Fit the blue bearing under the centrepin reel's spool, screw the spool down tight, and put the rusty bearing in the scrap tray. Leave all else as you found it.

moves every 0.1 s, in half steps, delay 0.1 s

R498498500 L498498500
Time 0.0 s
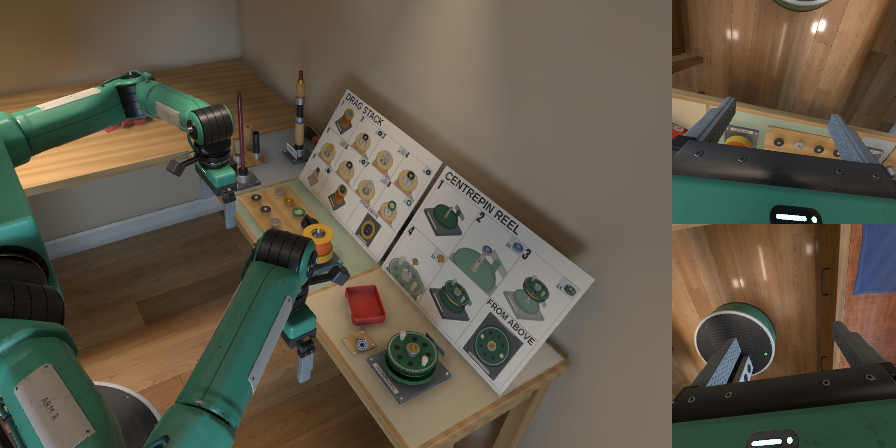C539 R490689401499600500556500417110e456649316 L447692498500600500444500583110e388659568

E509500
E533499
E567498
E601497
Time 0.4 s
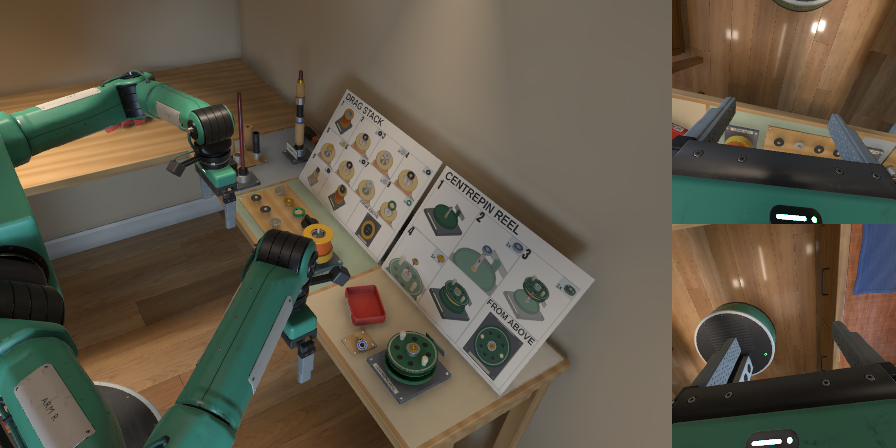C539 R490689400499600500556500417110e456650316 L447692498500600500444500583110e388659568

E625496
E635495
E628496
E606496
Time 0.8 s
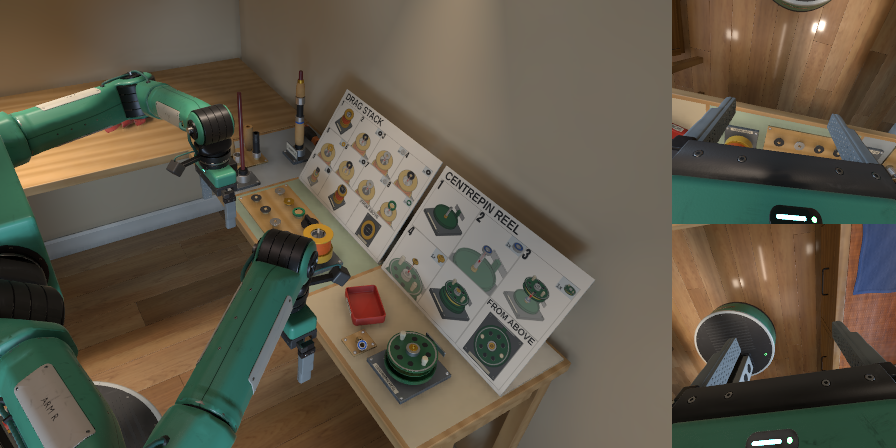C539 R490689400499600500556500417110e456650316 L447692498500600500444500583110e388659568

E571498
hold
hold
hold
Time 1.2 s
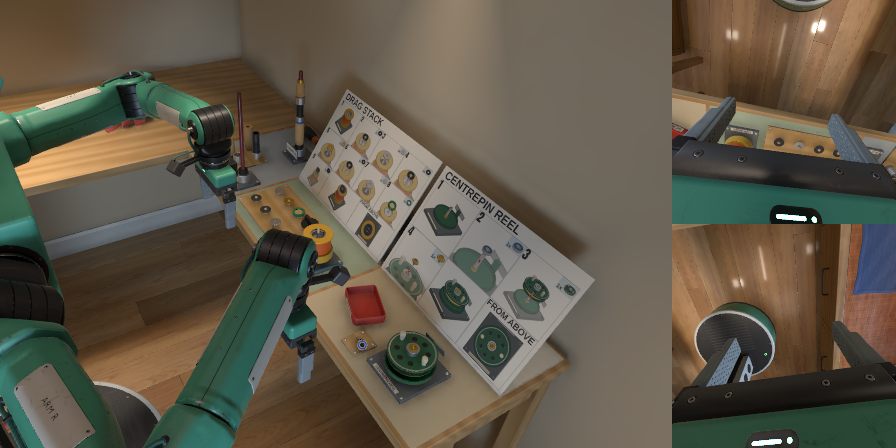C539 R490689400499600500556500417110e456650316 L447692498500600500444500583110e388659568

hold
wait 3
E512499
E538497
E572495
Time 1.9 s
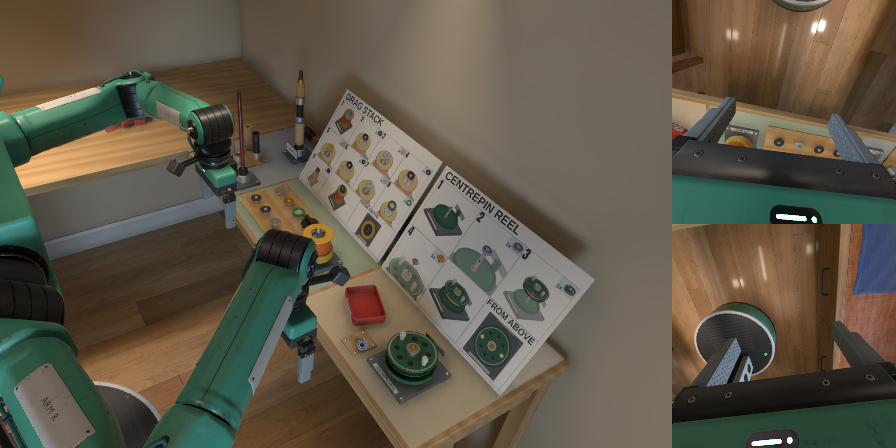C539 R490689400499600500556500417110e456650316 L447692498500600500444500583110e388659568

E598493
E607492
L496498501 E594493
E564495
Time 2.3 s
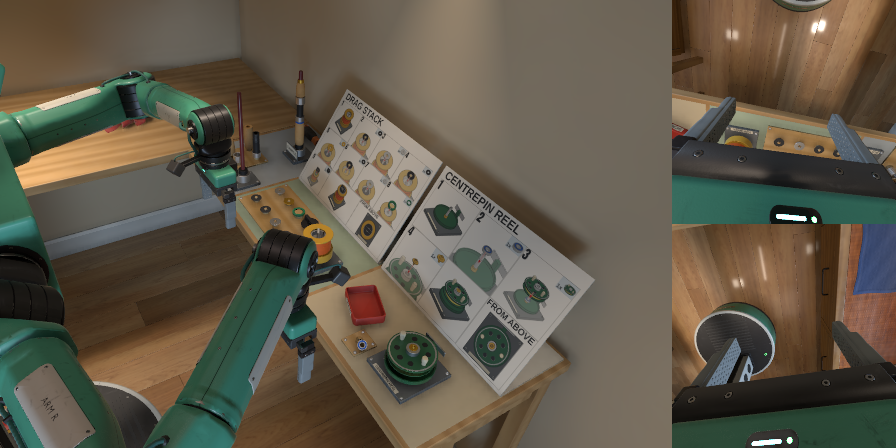C539 R490689400499600500556500417110e456650316 L447692498500600500444500583110e388659568

hold
hold
hold
hold
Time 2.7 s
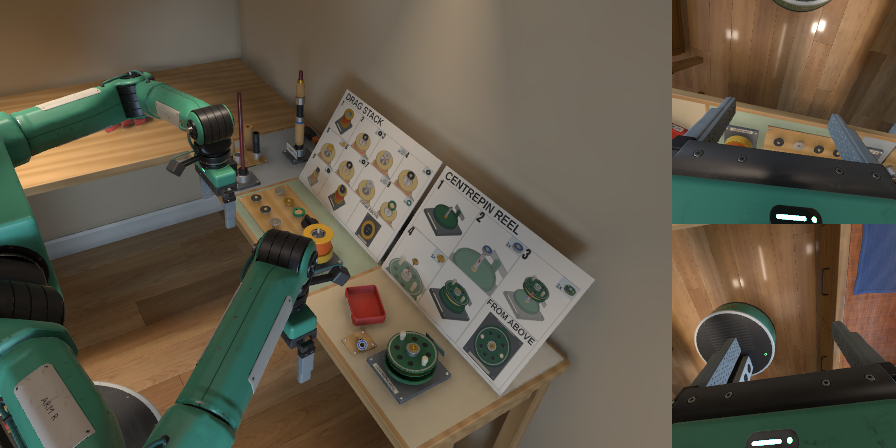C539 R490689400499600500556500417110e456650316 L447692498500600500444500583110e388659568

hold
hold
L488496498490496500460e486496512
L478494497478490503460e471488525
L466486497466482505460
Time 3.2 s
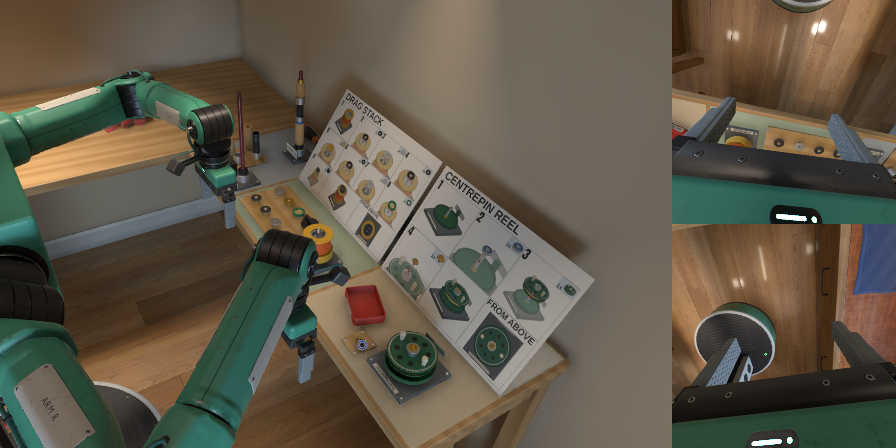C539 R490689400499600500556500417110e456650316 L446692498499600495443503582097e385657570

R496496502 L456478495456476505460
L446464494444470508476
L438450492436464512500
L434430492428458516500e407572547
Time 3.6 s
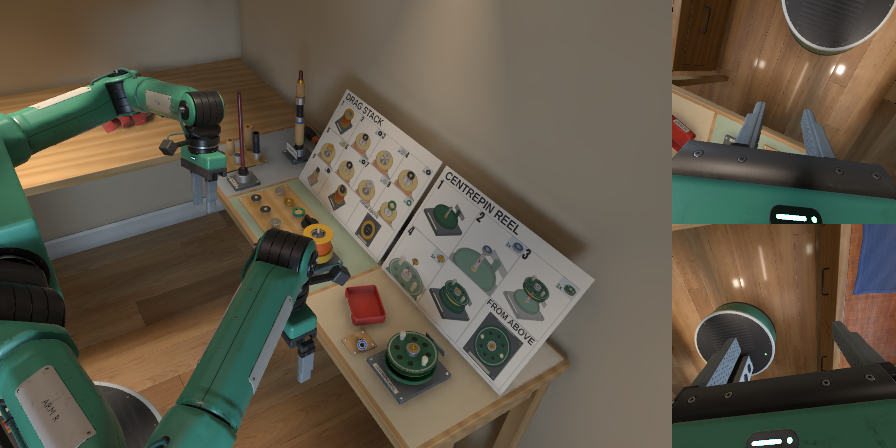C539 R490689401499600500556500417110e457650316 L438688497499595467430522568044e375663578

L432412494424456518500e397574543
L436396502423454522500e393562537
L442388512423452524500e387546533
L451378521423450526500e385532527
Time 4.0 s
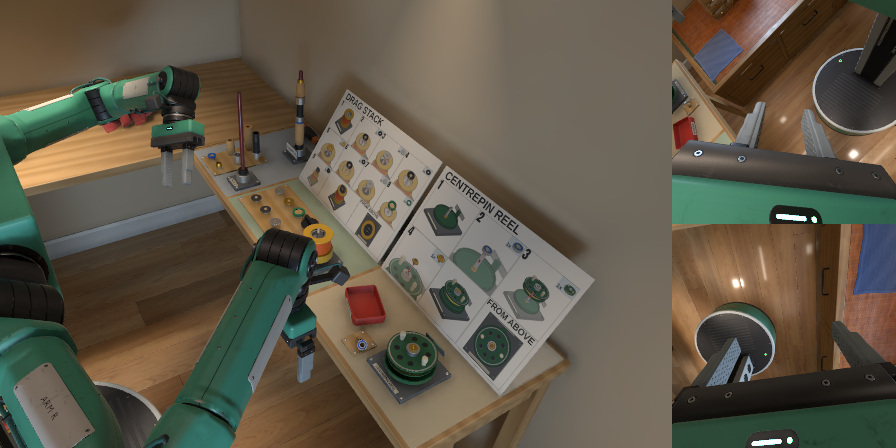C539 R490689401499600500556500417110e456649316 L424668496508561421409537519044e349678588

L457376529423450528500e383526521
L465376541423450528500e384518513
L474378555423450528500e384510507
L480386569425452530500e384498503
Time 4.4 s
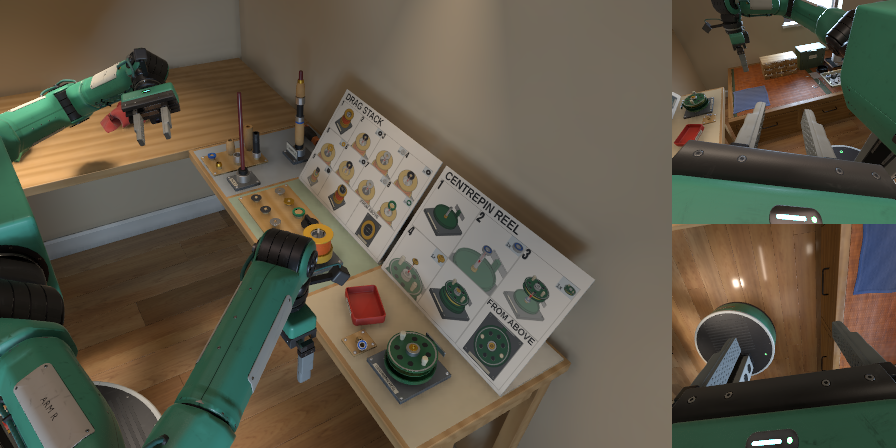C539 R490689401499600500556500417110e456650316 L416646502529522407405519475044e330681592

L486396580425450530500e378486500
L491412592427450530500e376476494
L491424606425448530500e377462484
L491442618427448530500e371452478
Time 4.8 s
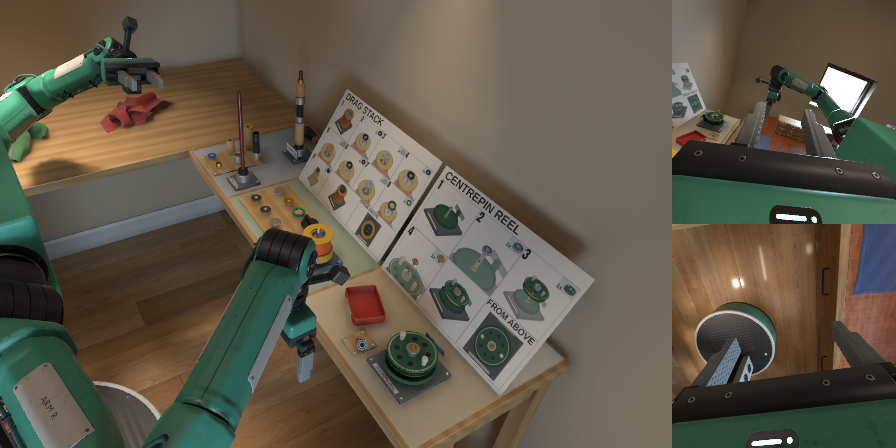C539 R490689401499600500556500417110e456649316 L413623521564482425424471442044e298676590

L491460616433450528500e385438471
L492480582454464517500e425452476
L495494544476480509500
L499502522488490504500
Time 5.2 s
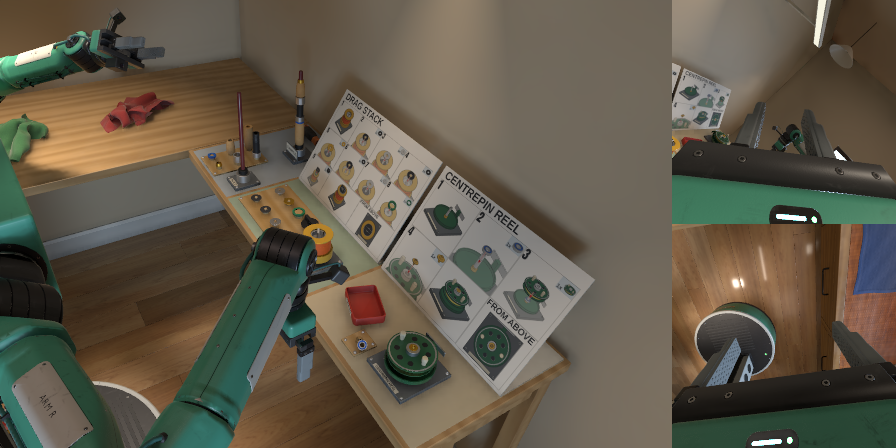C539 R489689401499600500556500417110e456649316 L412616540585471457448438441044e282667586

L497500518490494504500
L494500516492494504500
L494500516492492504500
L494500516492492502500
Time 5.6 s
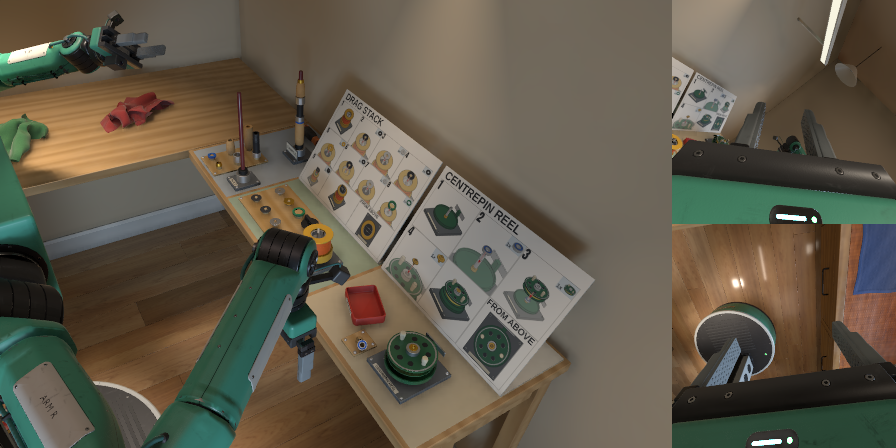C539 R490689401499600499556500417110e457649316 L412616545589471465455431444044e277664584

L494500516492492502500
L495500518490494504500
L494498516490494504500
L494500516492492504500
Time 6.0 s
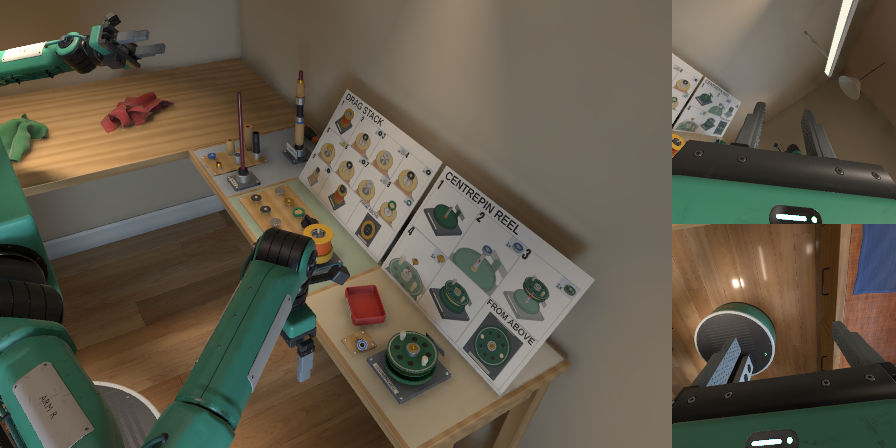C539 R490689401499600500556500417110e456649316 L411617549591471471460426447044e274661583

L495502518492492504500
L493500518492492504500
L495500518490492504500
L495500518490492504500
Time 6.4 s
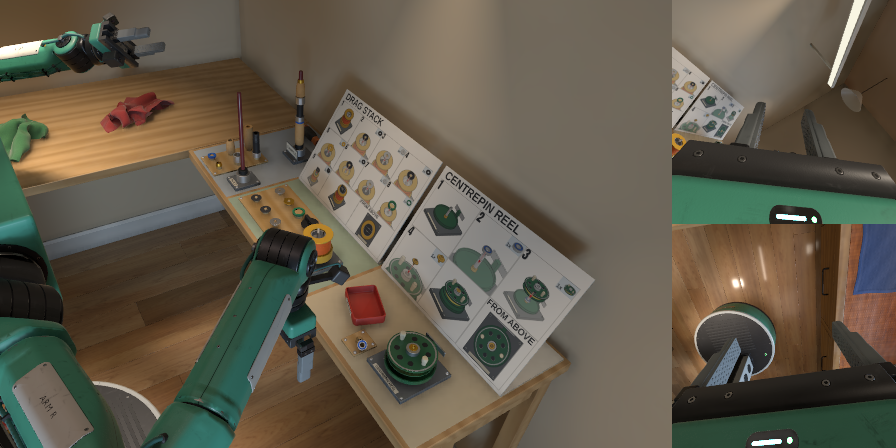C539 R490689401499600500556500417110e457649316 L411617552593472477464422449044e272659581

L491506526486488506500
L487512538482484511500
L485518544478482513500e476504487
L483518546476480515500e478504487
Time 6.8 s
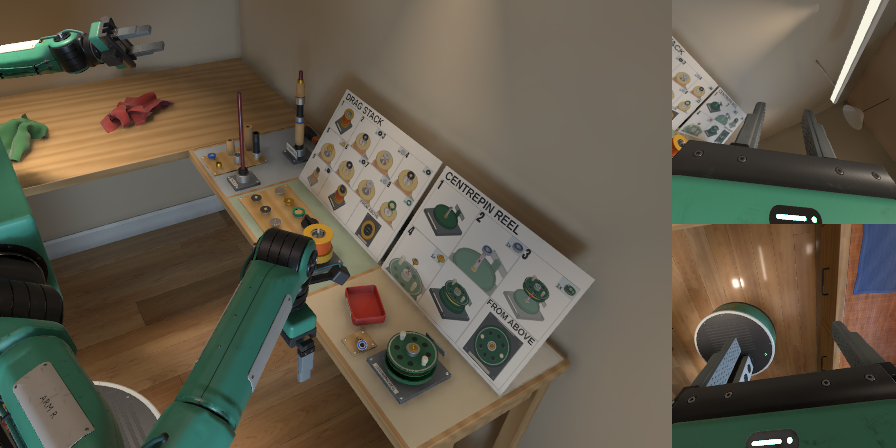C539 R490689401499600499556500417110e457649316 L409619559596475490473415455044e267659578

L483520546476480513500e480504489
L479524553474478513500
Re502498504 L464546575463466521500e473524481
L447572596449454529500
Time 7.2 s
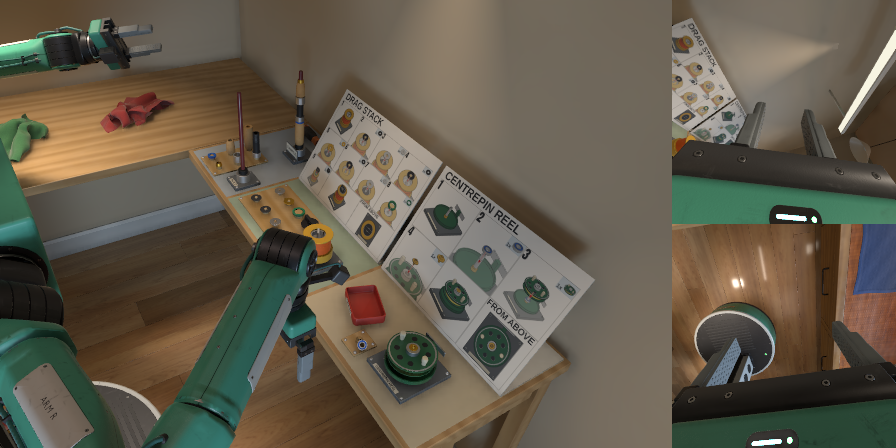C539 R490689401499600499556500417110e457650316 L405624570598484508487406468044e262660575

L427600608439446538500
L415616600437446542500
L414616574445454542500e469518471
L415614552451460541500
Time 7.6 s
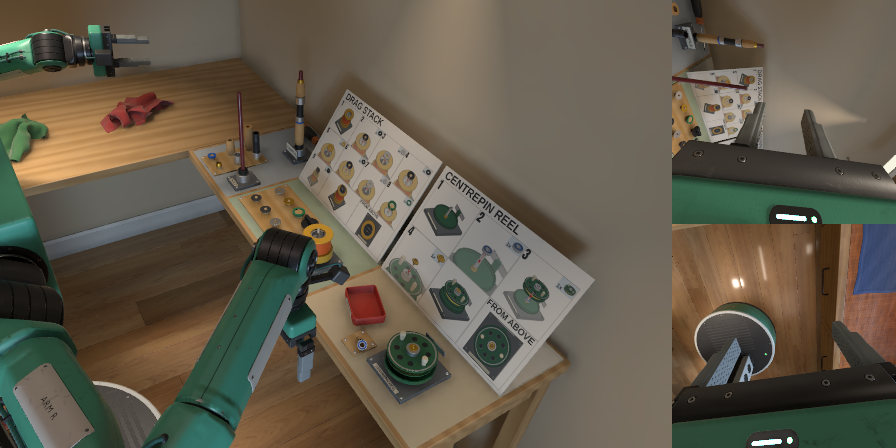C539 R489689401499600500556500417110e457650316 L393641588591513539513401502044e255664570

L413618537453464543500
R498500498 L409622523451468549500
L404618505452474553500
L404616491452480557500e492496494
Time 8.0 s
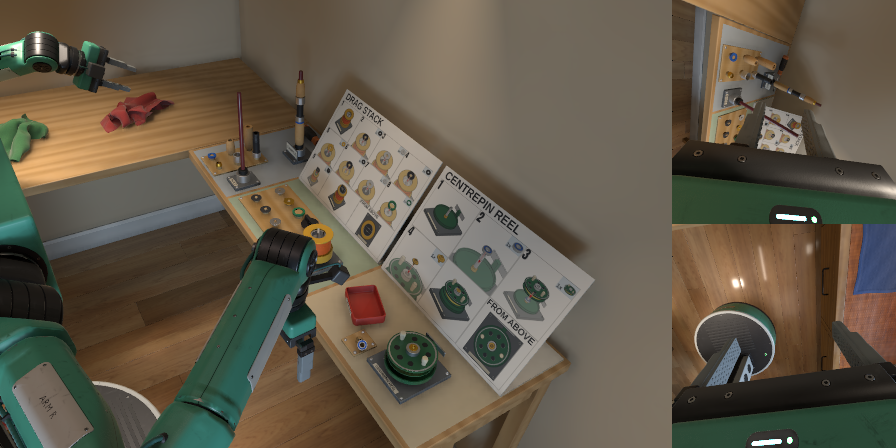C539 R490689401499600500556500417110e457649316 L376665596569554548537417541044e249666564

L407606477456490561500e502494504
L413590470458500563500e510492514
L425566470464508557500
L441544476471510547500
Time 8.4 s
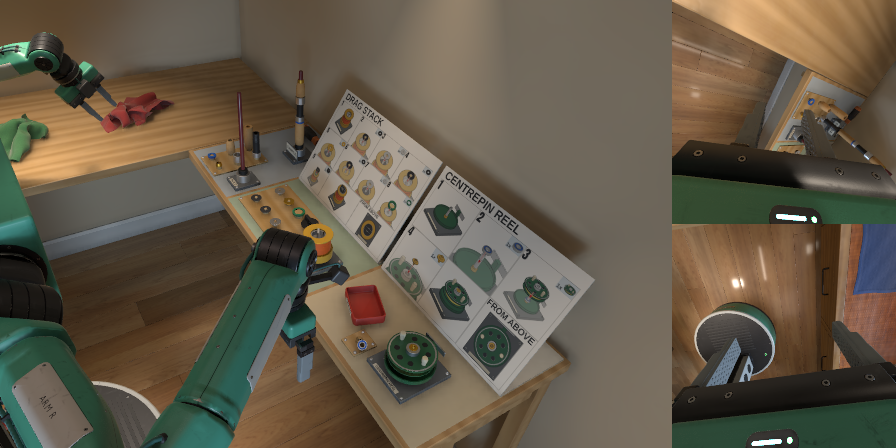C539 R490689401499600499556500417110e457649316 L354689592530592526563461567044e249664565

L457526481479510537500
L472514487485508526500
L486506494
L494500498498502504500
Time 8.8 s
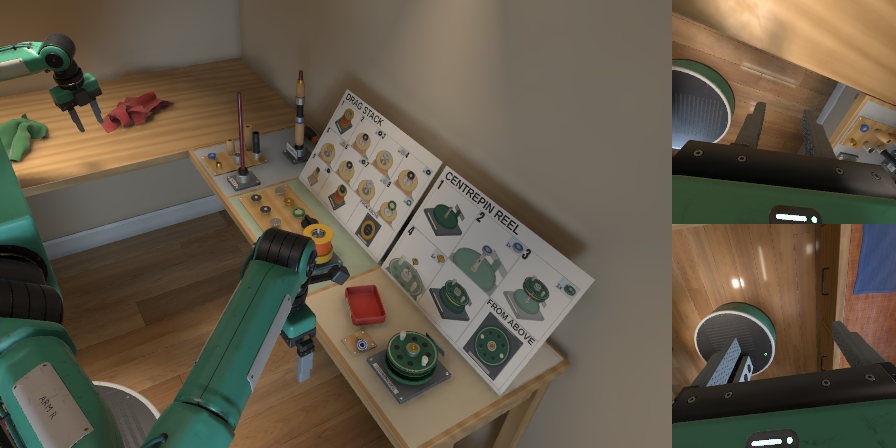C539 R490689401499600499556500417110e457649316 L347695588509599511573486567044e252662567

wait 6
L498498498
hold
hold
hold
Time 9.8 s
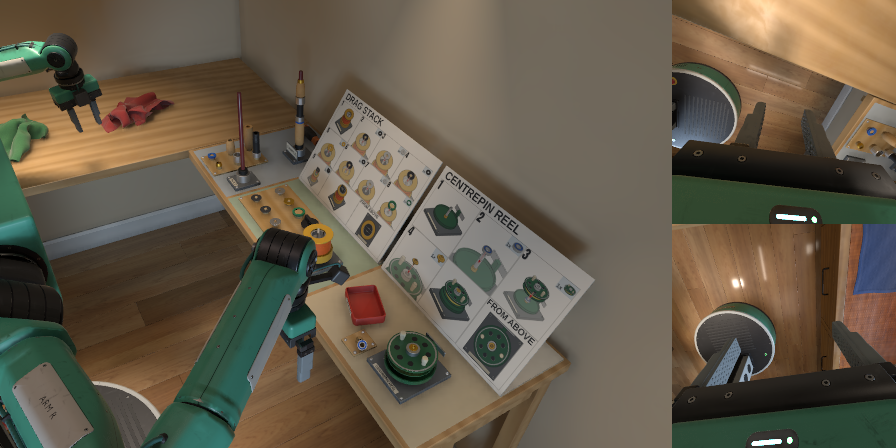C539 R490689401499600499556500417110e457649316 L346695588508599511574487566044e252662567

B504501498
B514505492
B527510485
B540515478
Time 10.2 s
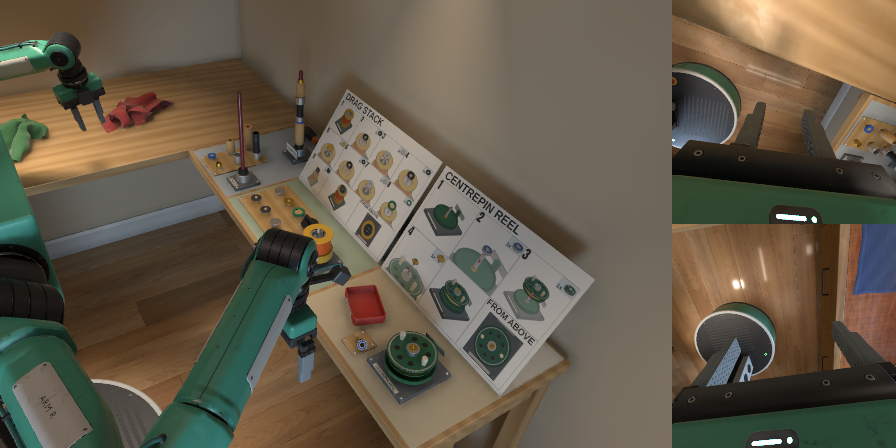C539 R492689401500600500554500416110e457649318 L352694592509599511575486565044e259662574

B550519472
B556521469
B560521467
B558520468
